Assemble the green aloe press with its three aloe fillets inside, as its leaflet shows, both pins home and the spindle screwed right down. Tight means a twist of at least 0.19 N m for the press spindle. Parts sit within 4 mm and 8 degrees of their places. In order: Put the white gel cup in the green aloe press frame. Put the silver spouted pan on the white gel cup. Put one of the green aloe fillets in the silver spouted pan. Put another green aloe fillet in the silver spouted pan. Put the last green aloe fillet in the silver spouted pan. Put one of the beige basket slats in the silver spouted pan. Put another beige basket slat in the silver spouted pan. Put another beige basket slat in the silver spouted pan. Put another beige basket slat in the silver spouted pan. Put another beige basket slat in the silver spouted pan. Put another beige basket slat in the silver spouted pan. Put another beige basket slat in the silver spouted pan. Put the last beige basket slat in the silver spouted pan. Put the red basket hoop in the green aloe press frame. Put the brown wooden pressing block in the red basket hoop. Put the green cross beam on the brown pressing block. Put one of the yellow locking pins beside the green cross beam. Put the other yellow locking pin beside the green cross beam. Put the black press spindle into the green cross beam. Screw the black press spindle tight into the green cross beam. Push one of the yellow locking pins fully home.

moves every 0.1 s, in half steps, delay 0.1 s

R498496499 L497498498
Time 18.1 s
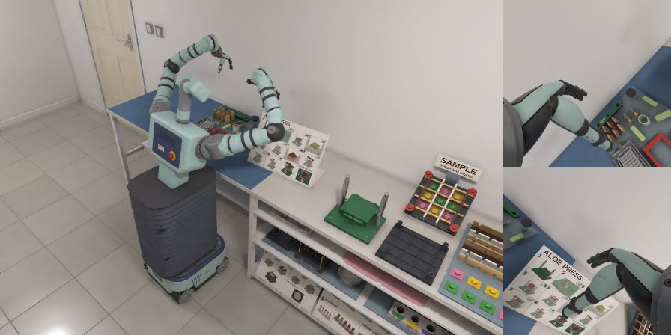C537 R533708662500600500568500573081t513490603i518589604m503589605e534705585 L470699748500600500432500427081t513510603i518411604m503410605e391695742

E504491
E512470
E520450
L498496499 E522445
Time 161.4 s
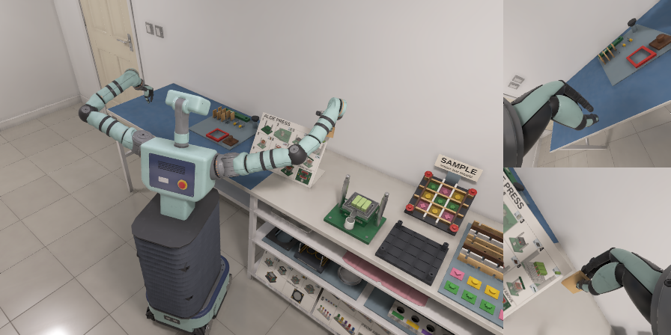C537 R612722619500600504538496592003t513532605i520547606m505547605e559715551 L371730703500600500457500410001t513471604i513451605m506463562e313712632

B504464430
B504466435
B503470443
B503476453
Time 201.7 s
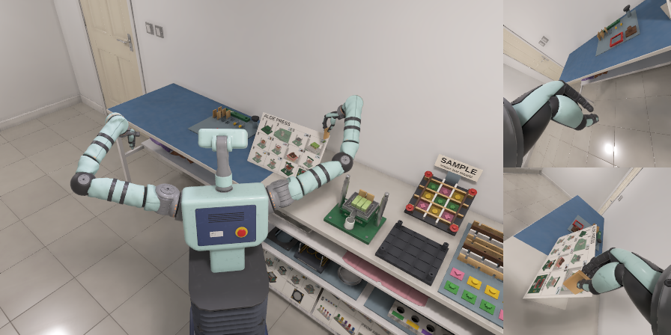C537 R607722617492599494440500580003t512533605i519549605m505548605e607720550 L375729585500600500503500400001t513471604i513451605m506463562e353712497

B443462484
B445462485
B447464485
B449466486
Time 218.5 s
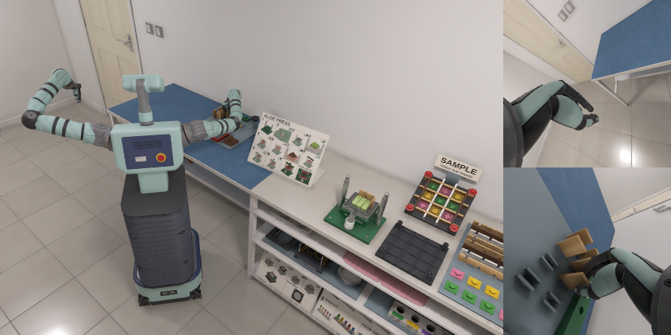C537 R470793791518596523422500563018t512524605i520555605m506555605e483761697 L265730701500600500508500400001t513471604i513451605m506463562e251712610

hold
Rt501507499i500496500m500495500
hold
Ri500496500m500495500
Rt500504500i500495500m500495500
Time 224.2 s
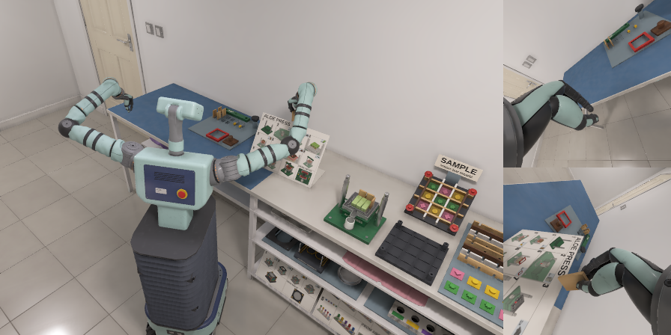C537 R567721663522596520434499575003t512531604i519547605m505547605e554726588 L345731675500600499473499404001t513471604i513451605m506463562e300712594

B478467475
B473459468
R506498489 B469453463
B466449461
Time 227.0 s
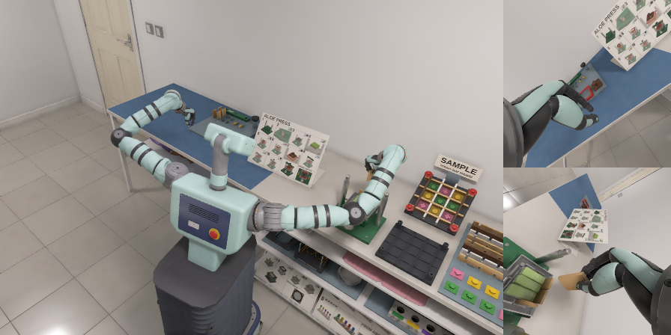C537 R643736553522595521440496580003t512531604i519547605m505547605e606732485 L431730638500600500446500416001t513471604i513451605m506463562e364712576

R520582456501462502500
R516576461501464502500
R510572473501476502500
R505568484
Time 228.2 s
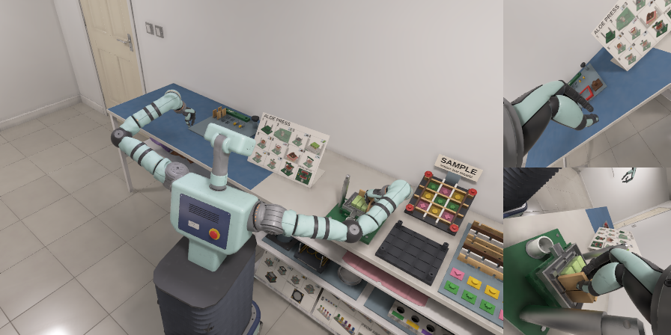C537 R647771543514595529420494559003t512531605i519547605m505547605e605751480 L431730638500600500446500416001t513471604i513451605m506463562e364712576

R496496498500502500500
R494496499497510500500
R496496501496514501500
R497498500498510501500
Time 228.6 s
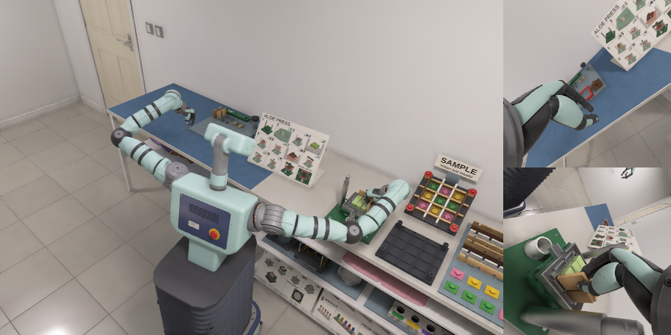C537 R647771543515595526423495563003t512531604i519547605m506547606e605751479 L431730638500600500446500416001t513471604i513451605m506463562e364712576

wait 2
R499496498500500500500
hold
R498496497502500499500
R498498497503500498500
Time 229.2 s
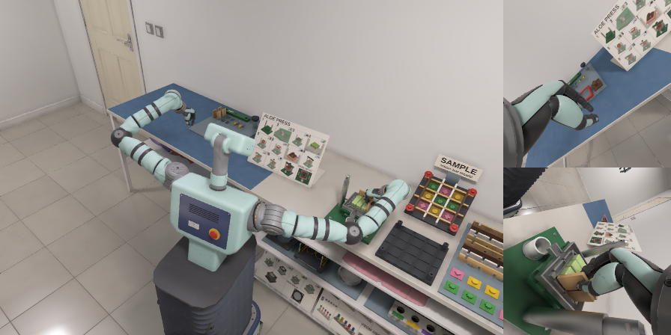C537 R647771544515596526425494565003t512531604i519547605m506547606e605751478 L431730638500600500446500416001t513471604i513451605m506463562e364712576

R498500497
R499502498
R499504498
R497506500
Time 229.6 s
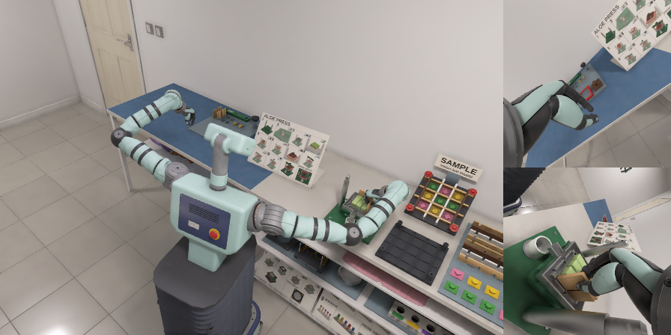C537 R647772543516595527425494565003t512531604i519547605m506547606e605752477 L431730638500600500446500416001t513471604i513451605m506463562e364712576

R497510500
R498512497
R498506497
hold
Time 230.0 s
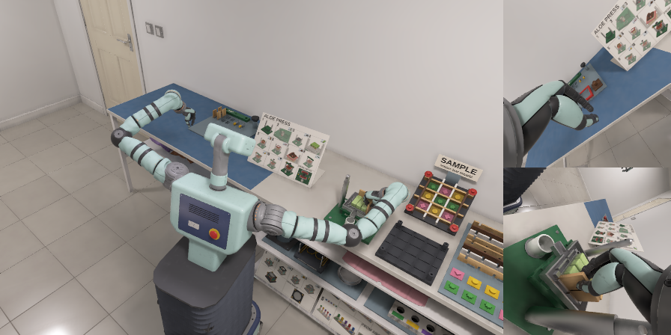C537 R647775543516595527424494565003t512531604i519547605m506547606e604754477 L431730638500600500446500416001t513471604i513451605m506463562e364712576

Rt503516494m499492496
hold
Rt502512496i499495498m499494497
Rt501504499i500498499m500498499
Rt500499500i500501500m500501500
Rt500499500i500501500m500501500
Rt500498500i500502500m500502500
R499498498t500498500i500503500m500503500
Rt500495500i500506500m500507500
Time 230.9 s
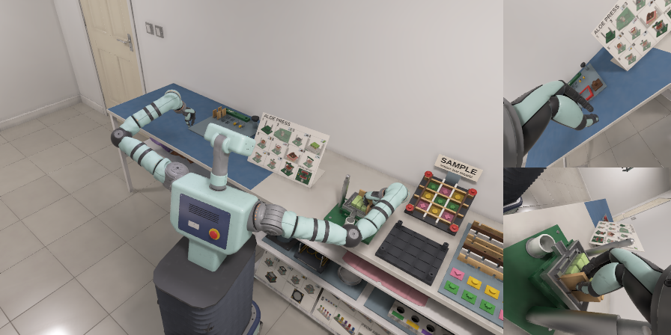C537 R647775543516595527424494565007t512529605i519548605m506549606e604754477 L431730638500600500446500416001t513471604i513451605m506463562e364712576

hold
Rm499504499
hold
Rt501499500
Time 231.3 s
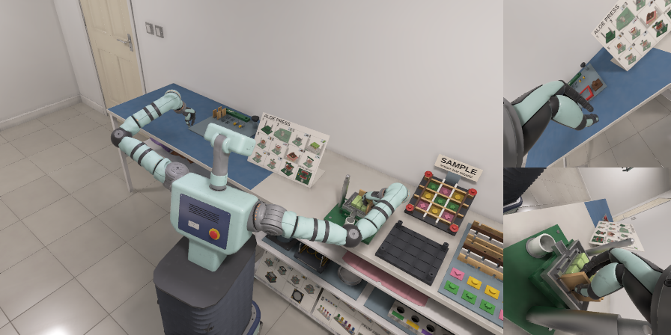C537 R647775543516595527424494565018t512524605i519554605m506555605e604754477 L431730638500600500446500416001t513471604i513451605m506463562e364712576

Rt501500500
R499494498m500499500
R496476498
R496458498501502502500
R495448496498510504500
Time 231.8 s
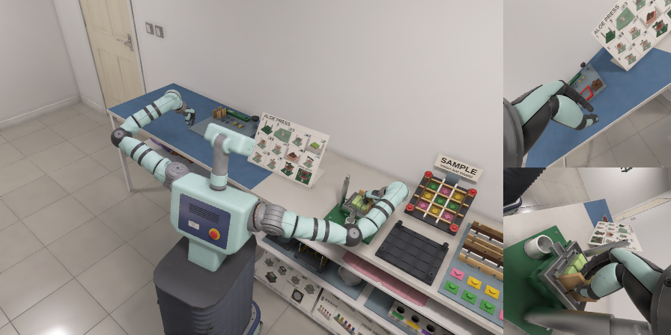C537 R647772543516595527425494565018t513524605i519554605m505554605e604753477 L431730638500600500446500416001t513471604i513451605m506463562e364712576

R492446493493518508500
R491444491491526511500
R490442490491532514500
R490442490491534514500
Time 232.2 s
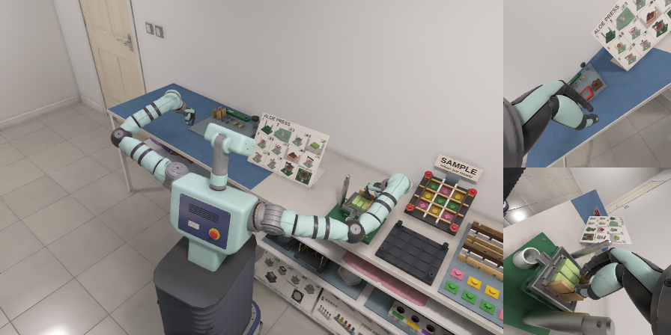C537 R645761542513597520437493577018t513524605i519554605m505554605e605746475 L431730638500600500446500416001t513471604i513451605m506463562e364712576

R490442490492534516500
R490442490492532516500
R490444490491532514500
R490444490489534515500
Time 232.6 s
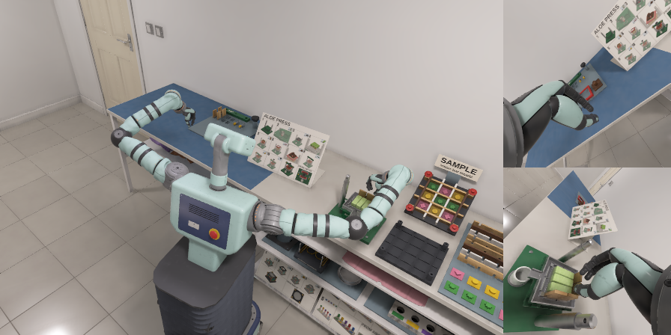C537 R643749540505599510459493591018t513524605i519554605m505554605e604737471 L431730638500600500446500416001t513471604i513451605m506463562e364712576

R489442488489534515500
R489442488491534514500
R492446489491532514500
R493456490493524510500
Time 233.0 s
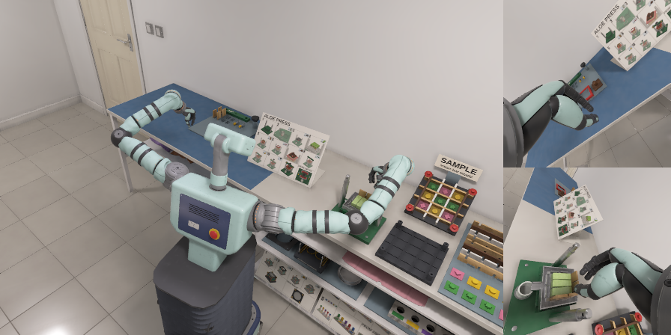C537 R641737538495600502485497599018t513524605i519554605m505554605e603728470 L431730638500600500446500416001t513471604i513451605m506463562e364712576

R495470494496518508500
R496484495498510504500
hold
hold
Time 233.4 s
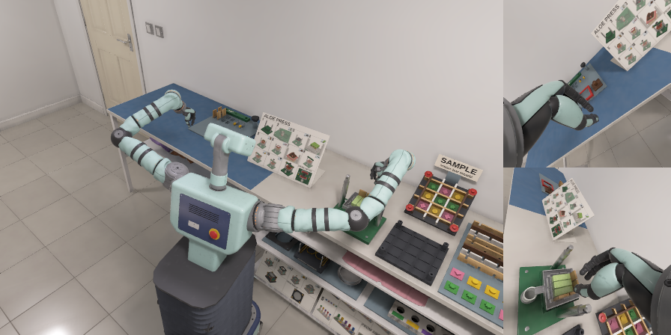C537 R640731537490599500496500600018t513524605i519554605m505554605e603725471 L431730638500600500446500416001t513471604i513451605m506463562e364712576

hold
hold
hold
R496498498
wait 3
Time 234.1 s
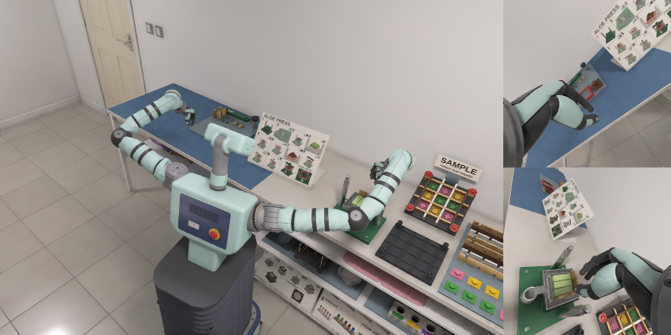C537 R640732537490599500496500600018t513524605i519554605m505554605e603725470 L431730638500600500446500416001t513471604i513451605m506463562e364712576

B504505505
B510514514
B516523524
B522532533
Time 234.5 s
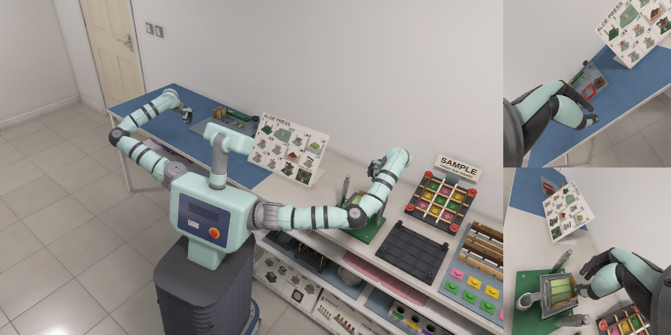C537 R638732545489599500493499600018t513524605i519554605m505554605e602725476 L426729640499600501448500415001t513471604i513451605m506463562e361712577

B528540541
B532546547
B534551551
B535553553
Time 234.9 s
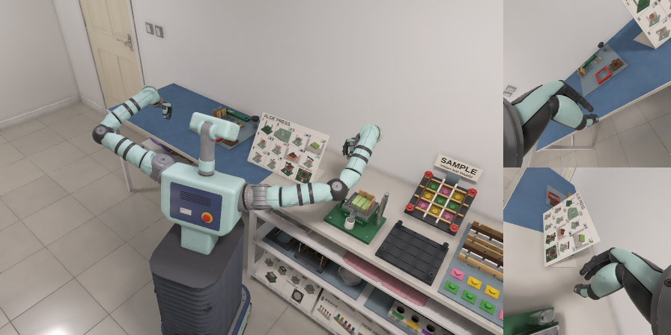C537 R618732588490599498480500598018t513524605i519554605m505554605e593725511 L395730655500600500460500409001t513471604i513451605m506463562e342712582

B535553553
R496496495 B534551552
B532548548
B529543543
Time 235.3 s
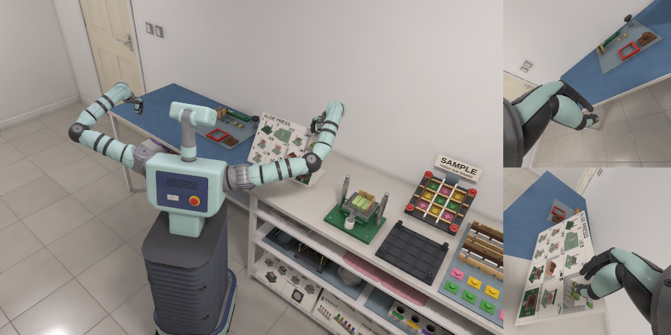C537 R586732634491599497465500594018t513524605i519554605m505554605e574724554 L356730665500600500475500403001t513471604i513451605m506463562e315712584

B524535536
B518526527
B512517518
B506508508
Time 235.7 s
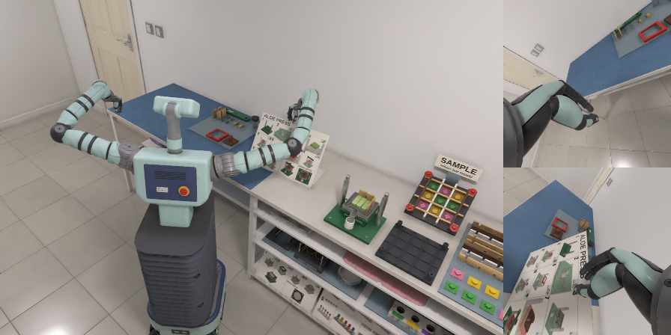C537 R562731661491600496456500590018t513524605i519554605m505554605e557724582 L330730668500600500484500401001t513471604i513451605m506463562e296712583

B506504506
B513506512
B523511521
B533516530
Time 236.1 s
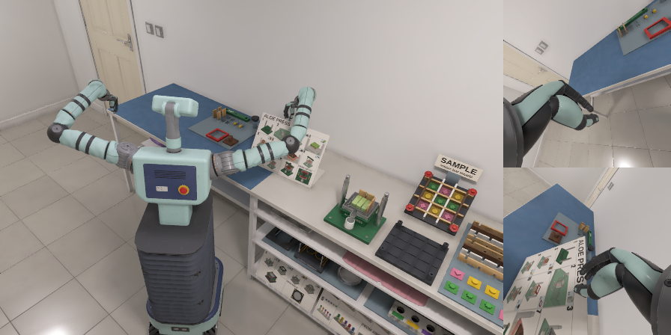C537 R558731668490599496453499588018t513524605i519554605m505554605e553724591 L326728667499600501488501401001t513471604i513451605m506463562e292712583

B542521537
B549525544
B554528549
B556529551
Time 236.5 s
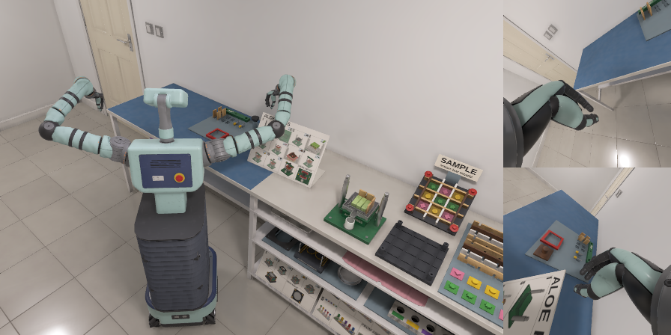C537 R532732705491599494442500582018t513524605i519554605m505554605e539725624 L301730677500600500500500400001t513471604i513451605m506463562e281712587

B556529552
B556529551
B553528548
B548525544
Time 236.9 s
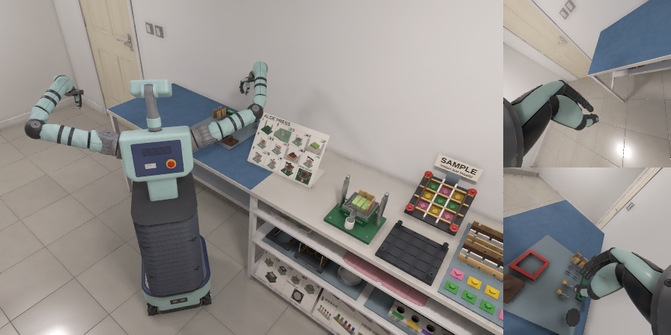C537 R494732745493599493430500572018t513524605i519554605m505554605e514725666 L271730681500600500516500401001t513471604i513451605m506463562e265712589

B541521538
B533517530
B524512521
B513506512
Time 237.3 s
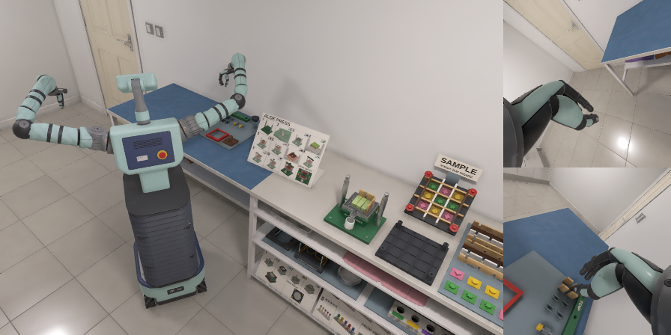C537 R464732769494599492423500564018t513524605i519554605m505554605e491724694 L248730681500600500526500403001t513471604i513451605m506463562e252712589

hold
hold
hold
hold
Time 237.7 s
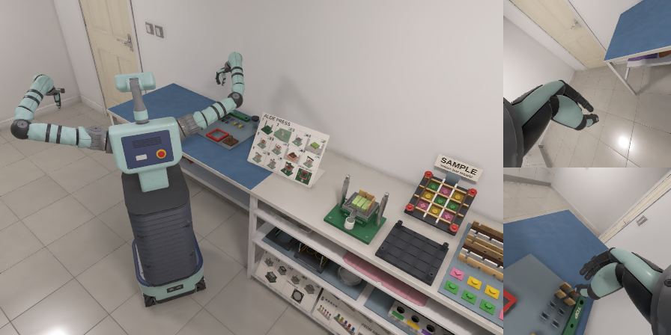C537 R461731771493600493422499563018t513524605i519554605m505554605e486724699 L247729680500600500527500404001t513471604i513451605m506463562e250712589

hold
hold
hold
hold
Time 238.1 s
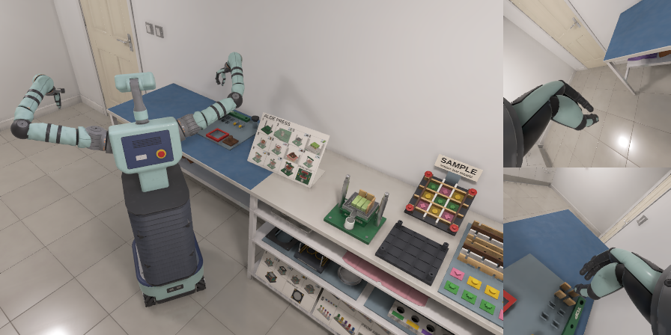C537 R460732772493599492422500563018t513524605i519554605m505554605e486725699 L247730681500600500527500404001t513471604i513451605m506463562e250712589

hold
hold
R497514503
R493534511
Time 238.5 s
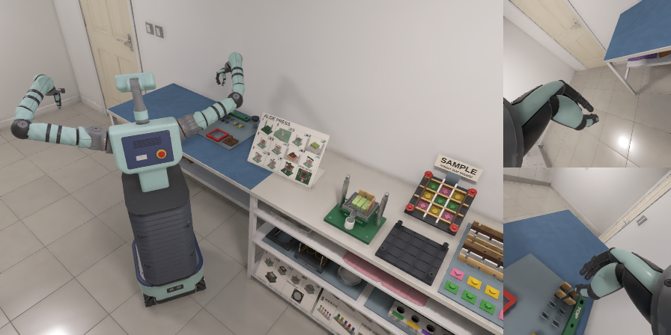C537 R461732771493599492422500563018t513524605i519554605m505554605e486725699 L247730681500600500527500404001t513471604i513451605m506463562e250712589

R492560519
R490580524
R490588528
R488590528
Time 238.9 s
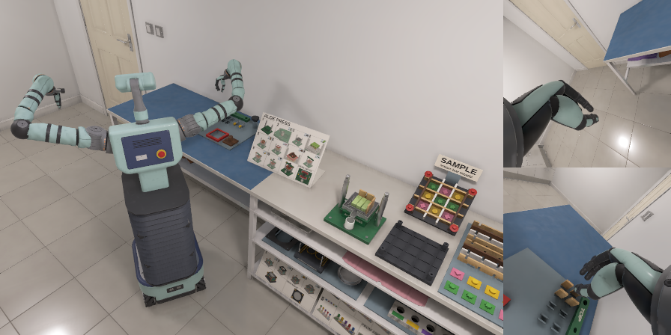C537 R459747776493599492422500563018t513524605i519554605m505554605e487730700 L247730681500600500527500404001t513471604i513451605m506463562e250712589

R488592528
R487592530
R488590528
R488586526
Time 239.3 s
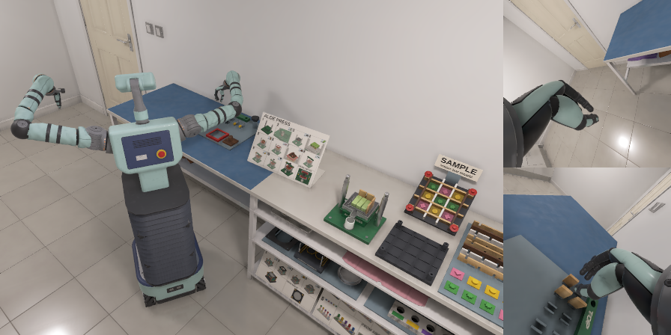C537 R456768784493599492422500563018t513524605i519554605m505554605e485741704 L247730681500600500527500404001t513471604i513451605m506463562e250712589

R492578519
R496568509
R498556502
R498546498
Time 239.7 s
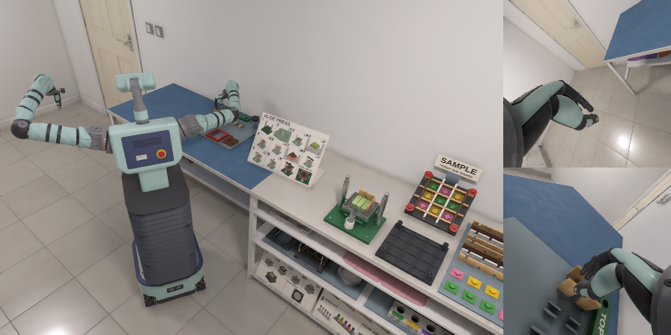C537 R455786788493599492422500563018t513524605i519554605m505554605e481751707 L247730681500600500527500404001t513471604i513451605m506463562e250712589

R501536496
R500522498
R500508498
R500500498
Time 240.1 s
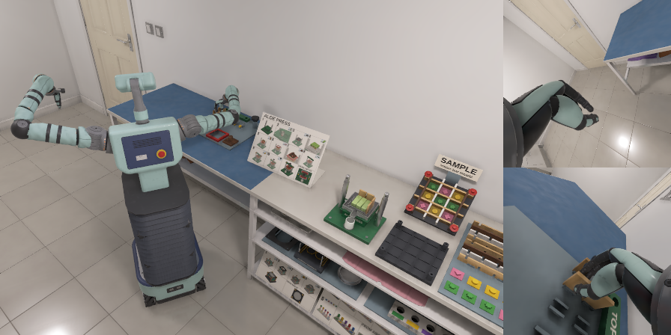C537 R455793788493599492422500563018t513524605i519554605m505554605e481755706 L247730681500600500527500404001t513471604i513451605m506463562e250712589

hold
hold
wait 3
R500494498
hold
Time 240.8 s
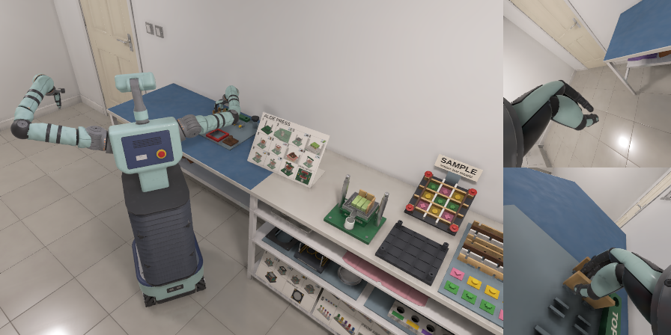C537 R455793788493599492422500563018t513524605i519554605m505554605e481756706 L247730681500600500527500404001t513471604i513451605m506463562e250712589

hold
hold
Rt500506500i501496500m500496500
hold
Rt500506500i500495500m500496500
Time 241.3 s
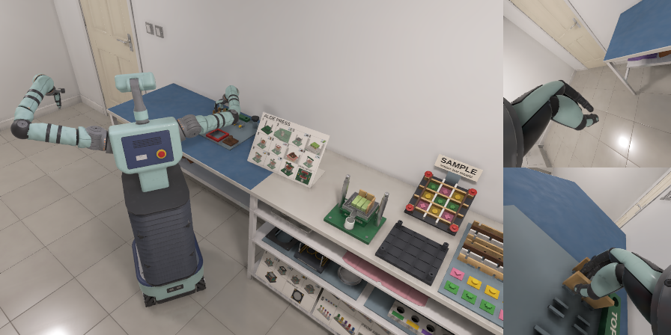C537 R455793788493599492422500563016t513525605i520554605m505554605e481756706 L247730681500600500527500404001t513471604i513451605m506463562e250712589

Rt500506500i500495500m500496500
Rt500505500i500495500m500496500
Rt500501499i500498500m500495500
Rt500506498i499498499m500499499
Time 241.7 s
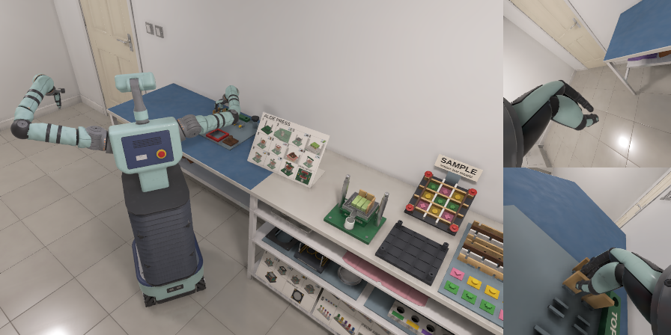C537 R455793788493599492422500563005t513531605i520549606m505549605e481756706 L247730681500600500527500404001t513471604i513451605m506463562e250712589

Rt501512496i499496498m500497498
R500494498t502519493i498493497m500495497
R498486498i498492497m499493497
R499474496m499492496
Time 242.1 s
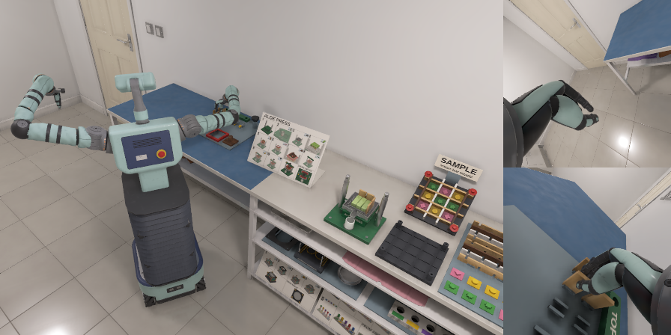C537 R455793788493599492422500563004t513532605i520548605m506549605e481755706 L247730681500600500527500404001t513471604i513451605m506463562e250712589

R501462496i499491497
R500462498
R500470498
R500482498
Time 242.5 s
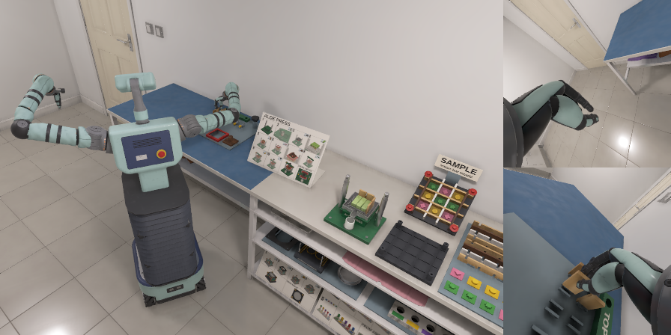C537 R455786788493599492422500563003t513533605i521548605m505548605e481752706 L247730681500600500527500404001t513471604i513451605m506463562e250712589

hold
hold
R502478492
R503456486
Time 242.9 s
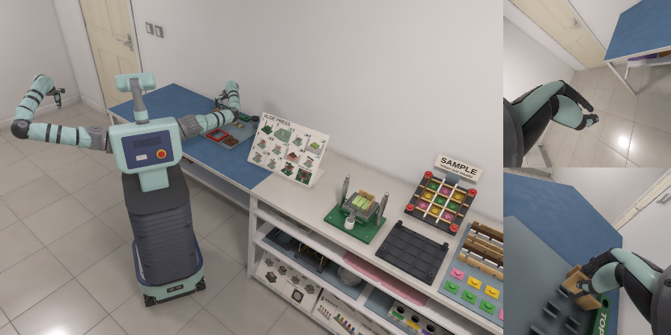C537 R455785788493599492422500563003t513533605i521548605m505548605e481752707 L247730681500600500527500404001t513471604i513451605m506463562e250712589

R506430481
R510410476
R510400472
R510398472
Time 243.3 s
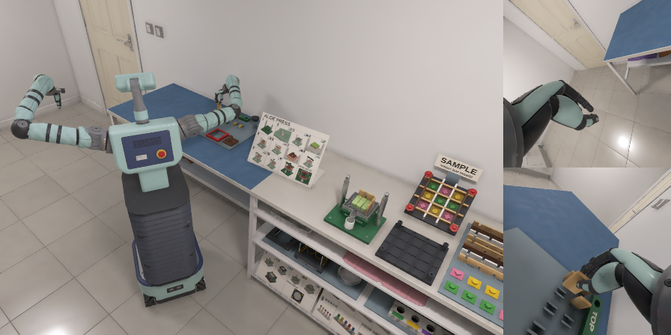C537 R456771784494600493422500563003t513533605i521548605m505548605e484744704 L247730681500600500527500404001t513471604i513451605m506463562e250712589

R510400472
R510400472
R510398474
R510398472
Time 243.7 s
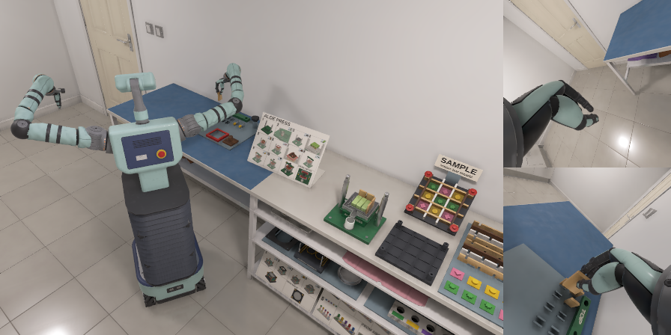C537 R458749779494600493422500563003t513533605i521548605m505548605e485733702 L247730681500600500527500404001t513471604i513451605m506463562e250712589

R510400472498500500500
R510406474
R507426479
R504450484
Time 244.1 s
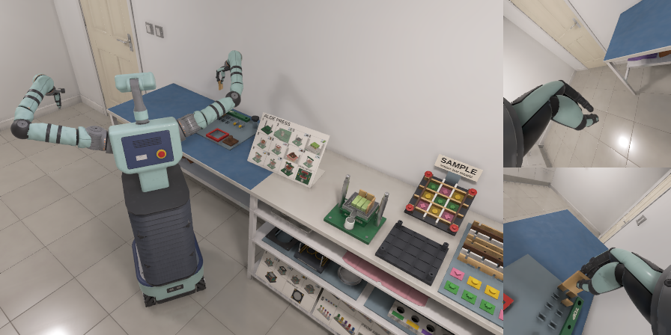C537 R461728773494599492422500563003t513533605i521548605m505548605e482724704 L247730681500600500527500404001t513471604i513451605m506463562e250712589

R502474490
R501490496
hold
hold
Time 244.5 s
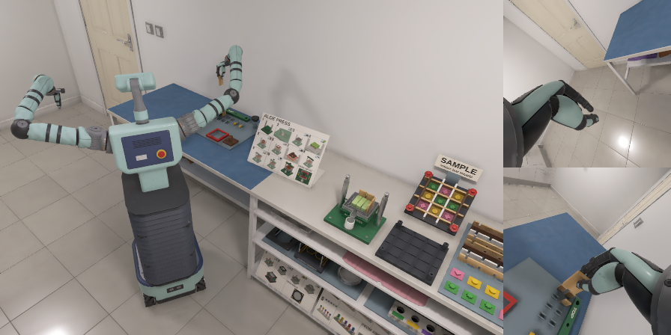C537 R461721771494599492422500563003t513533605i521548605m505548605e481721705 L247730681500600500527500404001t513471604i513451605m506463562e250712589

hold
hold
B498499500
B492497498
B484494496
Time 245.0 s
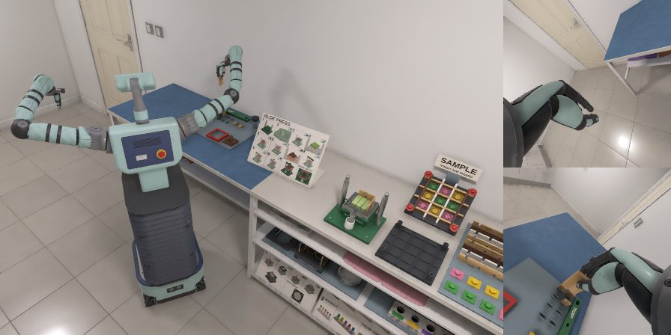C537 R461721771494599492422500563003t513533605i521548605m505548605e481721704 L247730681500600500527500404001t513471604i513451605m506463562e250712589

B475491494
B467488492
B459485490
B453483489
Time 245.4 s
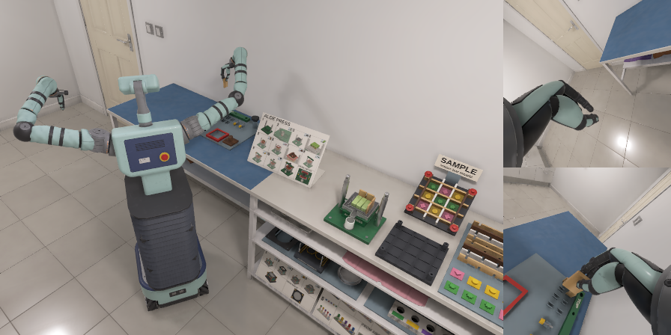C537 R471721762494599492423501564003t513533605i521548605m505548605e490721694 L255730675500600500526500403001t513471604i513451605m506463562e257712582

B448481487
B443479486
Rt503516493i497491496 B439478485
B436478485
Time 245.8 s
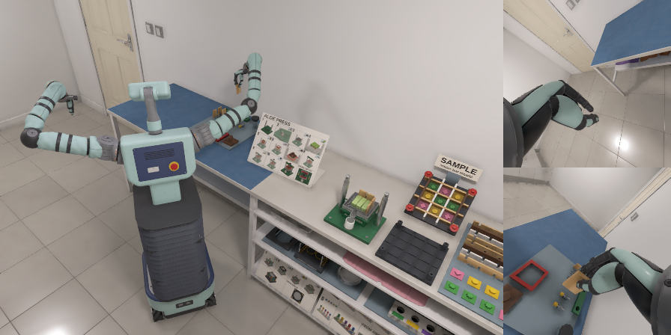C537 R493721740493599492426500567003t513533605i521548605m505548605e509721672 L274730661500600500522500402001t513471604i513451605m506463562e272712569

B435477485
B436477484
B438478484
B440478486
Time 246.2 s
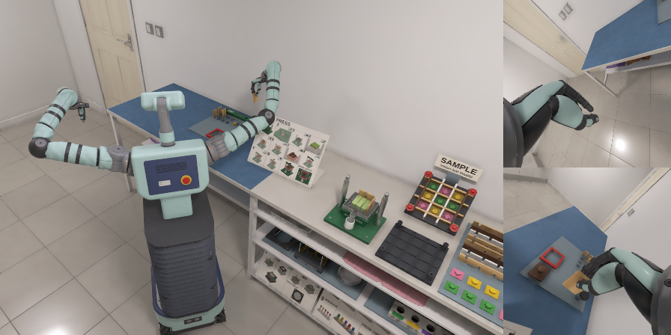C537 R518721711493599493429500571003t513532604i520548605m505548605e531721643 L296729643500600500517500401001t513471604i513451605m506463562e289712552

B443479487
B448481487
B454484489
B461486491
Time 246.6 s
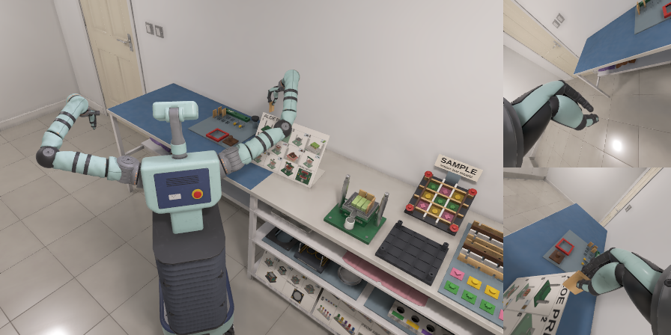C537 R540721685492599493432500573003t513532604i520548605m505548605e549721616 L315729626500600500513500401001t513471604i513451605m506463562e304712536

B469488492
B477491494
B485495496
B493498498
